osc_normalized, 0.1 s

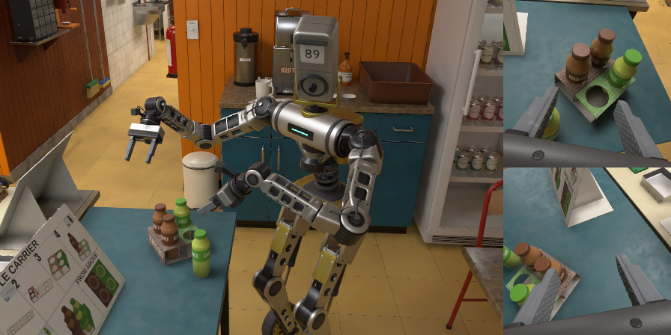R 542 -332 1071, 63 44 -64, 57 -82 0, 65. L 486 -10 1013, 36 -68 -64, -89 -46 0, 65. Base. Camera 1194 1021 1744, -58 -68 -44, -76 65 1

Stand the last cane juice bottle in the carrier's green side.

[0.000, 0.000, 0.000, 0.000, 0.000, 0.000, -0.19, 0.036, 0.114, -0.014, -0.001, -0.003, 0.059, -0.19, 0.000, 0.000, 0.000]
